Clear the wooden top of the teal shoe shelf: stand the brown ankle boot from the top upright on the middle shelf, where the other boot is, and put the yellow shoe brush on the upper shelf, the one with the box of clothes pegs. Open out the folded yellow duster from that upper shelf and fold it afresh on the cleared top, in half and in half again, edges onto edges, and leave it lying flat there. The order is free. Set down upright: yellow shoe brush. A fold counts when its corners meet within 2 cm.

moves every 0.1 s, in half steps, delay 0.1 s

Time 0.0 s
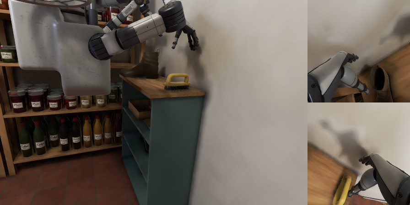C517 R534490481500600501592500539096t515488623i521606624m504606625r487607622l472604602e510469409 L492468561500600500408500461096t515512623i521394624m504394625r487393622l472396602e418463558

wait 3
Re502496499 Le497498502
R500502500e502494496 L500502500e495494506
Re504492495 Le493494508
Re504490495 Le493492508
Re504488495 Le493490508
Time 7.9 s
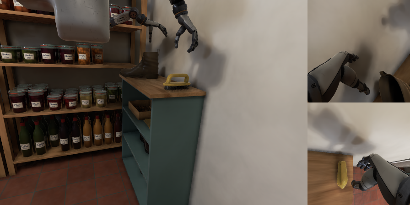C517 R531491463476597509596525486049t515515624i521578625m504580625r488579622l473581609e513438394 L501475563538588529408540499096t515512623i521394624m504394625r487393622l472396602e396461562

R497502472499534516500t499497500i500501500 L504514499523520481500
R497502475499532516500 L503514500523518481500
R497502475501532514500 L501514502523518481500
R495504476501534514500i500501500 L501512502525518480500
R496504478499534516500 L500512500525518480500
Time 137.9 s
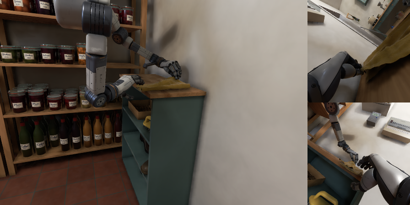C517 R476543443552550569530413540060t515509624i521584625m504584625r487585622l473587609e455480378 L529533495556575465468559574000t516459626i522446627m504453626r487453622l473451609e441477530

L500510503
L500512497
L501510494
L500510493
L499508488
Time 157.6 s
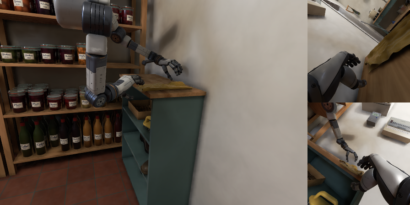C517 R476543443552550569530413540060t515509624i521584625m504584625r487585622l473587609e455480378 L527531504553580472457554573059t514490625i521416626m504416626r487415622l472414609e435476537

L478466476499470506500
L467462472496468501500
L451468467490466497500
L441474464487468492500
L429486460487470489500
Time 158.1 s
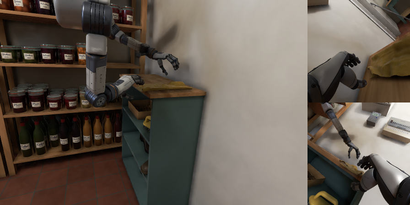C517 R476543443552550569530413540060t515509624i521584625m504584625r487585622l473587609e455480378 L519522498556582486436553556059t515490625i521416626m504416626r487415622l472413609e423470548

L422496461488470487500
L419504463487472485500
L416512467485474483500
L415520468484476482500
L416526467486478481500
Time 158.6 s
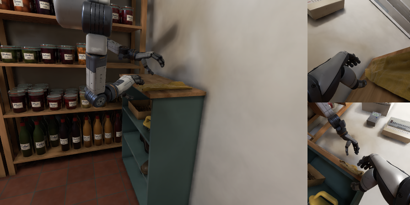C517 R476543443552550569530413540060t515509624i521584625m504584625r487585622l473587609e455480378 L498522488568573493431566529060t515490625i521416626m504416626r487415622l472413609e399478538

L422532468486482481500
L429536470483484480500
L445540476485486483500
L457544479489490488500
L475546489494494492500
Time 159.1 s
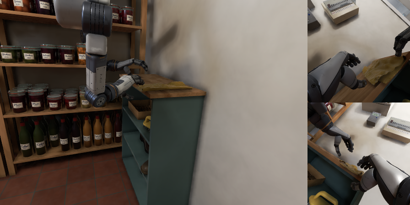C517 R476543443552550569530413540060t515509624i521584625m504584625r487585622l473587609e455480378 L478530480580559497441580507060t515490625i521416626m504416626r487415622l472413609e391482527

L486548495496496495500
L496544498
L503536500
L504528502
L503520500
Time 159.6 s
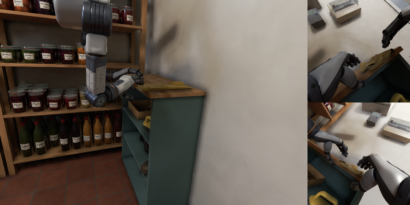C517 R476543443552550569530413540060t515509624i521584625m504584625r487585622l473587609e455480378 L475542479583556497444583502060t515490625i521416626m504416626r488415622l472413609e395487518

hold
hold
hold
L500506503
L500512503
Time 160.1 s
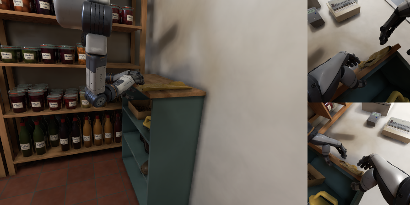C517 R476543443552550569530413540060t515509624i521584625m504584625r487585622l473587609e455480378 L475544479583556498444583502060t515490625i521416626m504416626r487415622l472413609e396487517

L501516502
L500518500
L500520500
L497518500
L494510499
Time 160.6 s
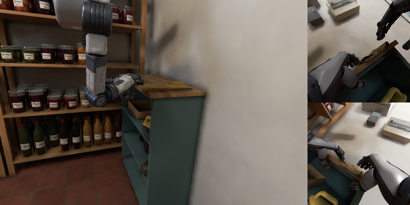C517 R476543443552550569530413540060t515509624i521584625m504584625r487585622l473587609e455480378 L475549479583556498444583502060t515490625i521416626m504416626r487415622l472413609e399489514

L490504497
L488502494
L485502493
L486500495i499501499e500500503
L489498495e499500506
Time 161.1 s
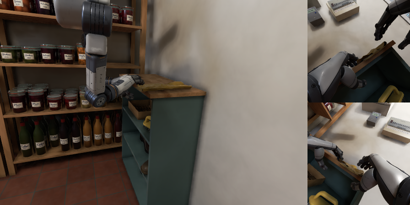C517 R476543443552550569530413540060t515509624i521584625m504584625r487585622l473587609e455480378 L472550478583556498444583502060t515490625i521414626m504416626r488415622l472413609e399489512

L496490498
L502482499i500501500
L509480499
L514482492
L521484487
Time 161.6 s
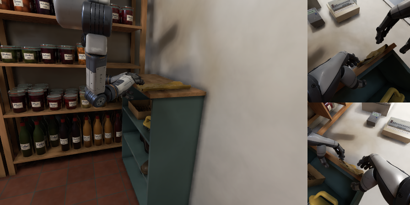C517 R476543443552550569530413540060t515509624i521584625m504584625r487585622l473587609e455480378 L472546477583556498444583502060t514491625i521416625m504416626r487415622l472413609e397488515

L522488486i500499500
L521492487
L516494491
L508496494
hold
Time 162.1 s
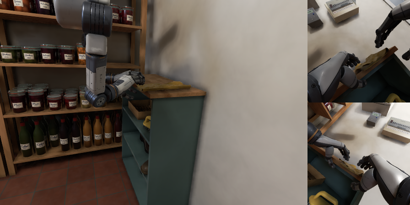C517 R476543443552550569530413540060t515509624i521584625m504584625r487585622l473587609e455480378 L477544474583556498444583502060t514491625i521416625m504416626r487415622l472413609e398488514

hold
L499496498t501496500i500505500m500505500r500505500l500505500
L499492496
L499490496t500496500i500505500m500505500r500505500l500505500
L500490497t500496500i500505500m500505500r500505500l500505500
L502490499t500496500i500505501m500506500r500505500l500505500
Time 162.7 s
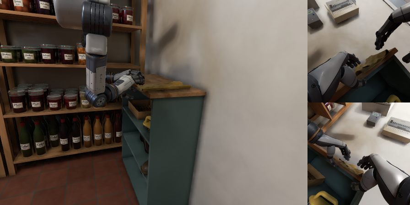C517 R476543443552550569530413540060t515509624i521584625m504584625r487585622l473587609e455480378 L477542473583556498444583502052t515487625i521420625m504420626r488420622l473418609e397488514

L500490500t500496500i500505500m500506500r500505500l500505500
L498490501t500496500i500505500m500506500r500505500l500505500
L498492501t500496500i500506500m500506500r500505500l500505500
L500492500t500495500m500506500r500505500l500505500
L498492501t500495500i500505500m500506500r500505500l500505500
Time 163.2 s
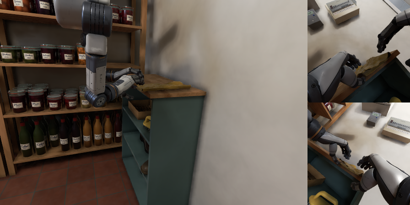C517 R476543443552550569530413540060t515509624i521584625m504584625r487585622l473587609e455480378 L477540473583556498444583502038t515482625i521428625m504429626r488427622l473426609e396488516

L498492501t500495500i500506500m500506500r500505500l500505500
L498492501t500501500i500506500m500506500r500505500l500505500
L500496503i500506500m500506500r500505500l500505500
Li500506500m500506500r500505500l500505500
L501502502i500506500m500506500r500505500l500505500
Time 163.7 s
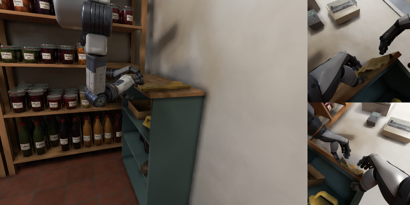C517 R476543443552550569530413540060t515509624i521584625m504584625r487585622l473587609e455480378 L477538473583556498444583502026t515479625i521436626m504438626r488435622l473433609e394487517

L501502502i500506500m500506500r500505500l500505500
L501504502i500506500m500506500r500505500l500505500
Li500507500m500506500r500505500l500505500
L500502500i500507499m500506499r500505500l500505500
L498504501i500507499m500506500r500505500l500505500
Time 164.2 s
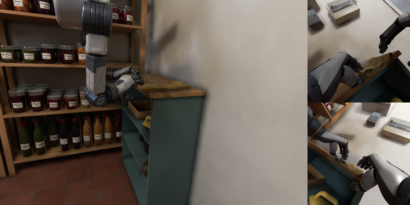C517 R476543443552550569530413540060t515509624i521584625m504584625r487585622l473587609e455480378 L477538474583556498444583502019t515480625i521445626m504447626r488443622l473441609e395487517

L498504501t500493499i500503499m500501499r500509500l500509500
L498504501t500488498i500503499m500501499l500507500
Lt500485497i500505498m500502498
Lt500490498i500503499m500502499
Lt500492499i500503499m500502500
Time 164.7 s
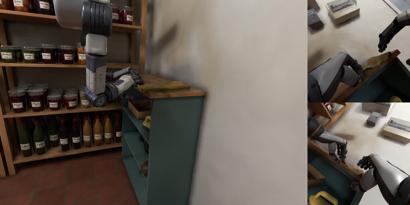C517 R476543443552550569530413540060t515509624i521584625m504584625r487585622l473587609e455480378 L476540474583556497444583502006t516474624i521453624m504452625r487453622l473451609e395487517

hold
L504494502500508503500t499493499m500501500
L506488505498518507500i500501500m500502500
L508482507497522510500t499493499
L509478506499524513500i500502499
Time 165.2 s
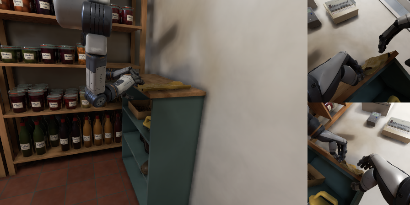C517 R476543443552550569530413540060t515509624i521584625m504584625r487585622l473587609e455480378 L476538474581559492442581505000t516470624i521455624m504454624r488453622l473451609e395486521

L507476502501524514500t500494499i500504499
L507474502501522512500t500497499i500502499
L510474503503520510500e510478545
L514476502504522509500
R500500507 L520478500506524508500m500499500
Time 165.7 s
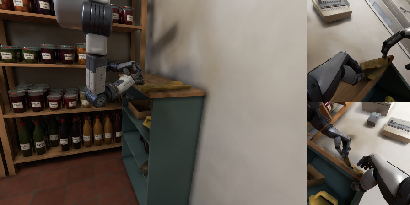C517 R476543443552550569530413540060t515509624i521584625m504584625r487585622l473587609e455480378 L478532474570567476435574518000t515468624i521455624m504456625r488453622l473451609e395480534

R500500517500502500500 L524480500508522507500
R500502530498506501500e502508513 L527482500508520507500
R498502538498508501500 L528482502508520507500
R499502546498508501500 L528480502506520505500
R500502547498508501500 L526480498506518505500
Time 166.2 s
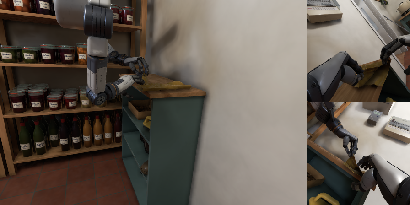C517 R476544449554551567532414539060t515509624i521584625m504584625r487585622l473587609e455482381 L484527474559574467436567537000t515468624i521455624m504455625r488453622l473451609e401475542

R499502550498506501500 L528482497506516505500
R500502547498506501500 L529482499505516504500
R500502547498508501500 L527480500504514502500
R499504543498508501500 L523484501502508503500
R498502531498506501500 L516488498
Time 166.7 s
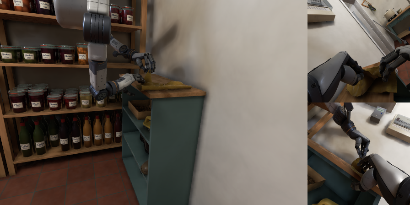C517 R476545461559552562536415538060t515509624i521584625m504584625r487585622l473587609e452486388 L491522473550578463440562550000t515468624i521455624m504455625r488453622l473451609e409473547

R498500521 L512492499498496497500
R500500510 L504496499
hold
hold
hold
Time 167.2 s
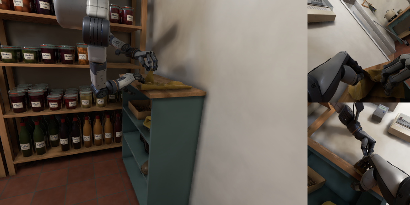C517 R476545466560553560537415538060t515509624i521584625m504584625r487585622l473587609e450487391 L494520473551578463440563549000t515468624i521455624m504455625r488453622l473451609e410474546

R506498505
R513498511
R517496513
R515496511t500505500i500495500m500495500r500495500l500494500
R509494506
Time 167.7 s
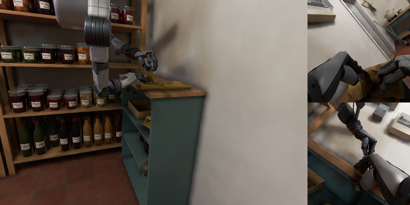C517 R478544469560553560537415537060t515509624i521584625m504584625r487585622l473587609e451487391 L494520473551578463440563549000t515468624i521455624m504455625r488453622l473451609e410474546

R503492500t500505500i500495500m500495500r500495500l500495500
R499490498t500504500i500495500m500495500r500495500l500495500
R498490497t500504500i500495500m500495500r500495500l500495500
R498490497t500504500i500495500m500495500r500495500l500495500
R499488498t500504500i500495500m500495500r500495500l500495500
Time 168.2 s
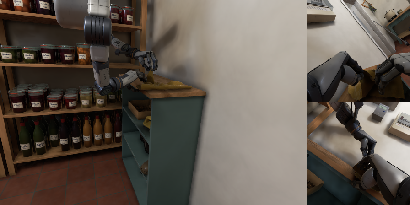C517 R479542469560553560537415538044t515516624i521576626m504575625r487577622l473577609e452486389 L494520473551578463440563549000t515468624i521455624m504455625r488453622l473451609e410474546

R499488498t500504500i500495500m500495500r500494500l500495500
R499488498t500504500i500495500m500495500r500494500l500495500
R499490498t500504500i500495500m500495500r500494500l500495500
R499492498t500505500i500495500m500495500r500494500l500495500
R498492497t500505500i500495500m500495500r500494500l500495500
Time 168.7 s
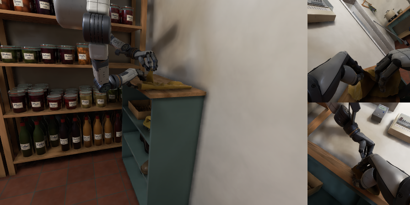C517 R479539468560553560537415538031t515522625i521568626m504568625r487568622l473570609e452485387 L494520473551578463440563549000t515468624i521455624m504455625r488453622l473451609e410474546

R498492497t500505500i500494500m500495500r500494500l500495500e506498495
Rt500505500i500494500m500495500r500494500l500495500
R502500499t500505500i500494500m500495500r500494500l500495500
R502502499t500505500i500494500m500495500r500494500l500495500
R502502499t500505500i500494500m500495500r500494500l500495500
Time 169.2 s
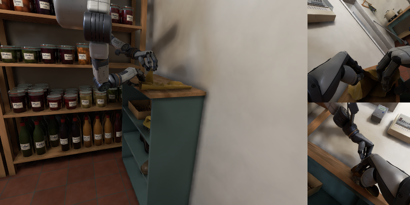C517 R478538468560553560537415538016t515529625i521560626m504560625r487559622l472562609e453485386 L494520473551578463440563549000t515468624i521455624m504455625r488453622l473451609e410474546

R503502500t500505500i500494500m500495500r500494499l500495500
R502504499t500506500i500494500m500494500r500494499l500495500
Rt500506500i500494499m500494500r500494500l500495500
R499504498t500506500i500493499m500494500r500495500l500495500
R499504498t499506500m500494500r500496500l500495500
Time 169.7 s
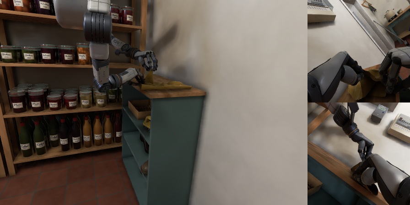C517 R479539467560553560537415538000t515537625i521551626m504552626r487550622l472554609e453485386 L494520473551578463440563549000t515468624i521455624m504455625r488453622l473451609e410474546

R497504500t500507500l500495500
Rt500509499
Rt501508498i499496499m501497499
Rt501513496i499493498m501496498
Rt502517494i499491497m501494497
R500494500500498500500
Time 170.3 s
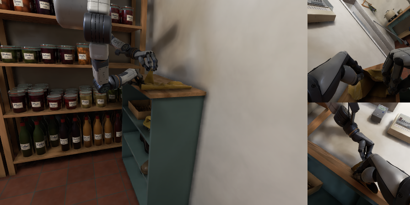C517 R478539467560553560537415537000t515539626i521550626m504549627r487547622l472549609e453485386 L494520473551578463440563549000t515468624i521455624m504455625r488453622l473451609e410474546

R500488500498494501500
R498480501498488501500
R497476500498486501500
R497472500498486501500
R497472502498484501500
